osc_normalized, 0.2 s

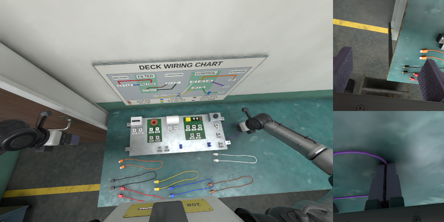R 347 -517 15, 0 0 -100, 19 -98 0, 1. L 300 451 251, 0 0 -100, 0 -100 0, 94. Base. Head -4 69. Camera 216 -4 766, 36 -2 -93, -6 -100 0

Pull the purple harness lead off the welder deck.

[0.049, -0.151, 0.000, 0.000, 0.000, 0.000, 0.99, 0.000, 0.000, 0.000, 0.000, 0.000, 0.000, -1.00, 0.000, 0.000, 0.000, 0.000, 0.000]
